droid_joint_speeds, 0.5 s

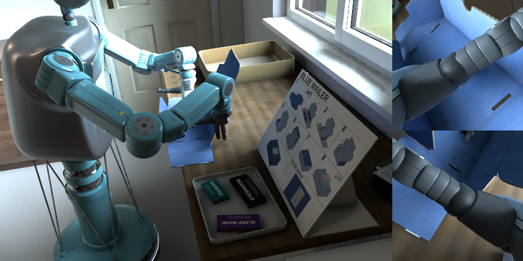R joints 68 38 -57 90 70 -90 -36, 522 -225 803, -8 -42 -90, 18 89 -43, 96, tips 122 1 32, 26 143 97, 4 153 102. L joints 50 29 -47 106 60 -94 -36, 447 135 770, 2 32 -95, 1 95 32, 96, tips 122 -2 32, 27 -143 96, 6 -159 95. Torso joints 218. Base. Camera 415 -1221 1457, 3 86 -50, 99 -10 -10

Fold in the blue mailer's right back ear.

[-0.09, 0.11, 0.03, 0.57, 0.02, -0.12, 0.43, 0.00, 0.000, 0.000, 0.000, 0.002, 0.001, 0.000, 0.000, 0.000, 0.000, 0.00, 0.00, 0.00, 0.00, 0.00, 0.00, 0.00, 0.00, 0.000, 0.000, 0.000, 0.000, 0.000, 0.000, 0.000, 0.000, 0.000, 0.000, 0.000, 0.000, 0.000]
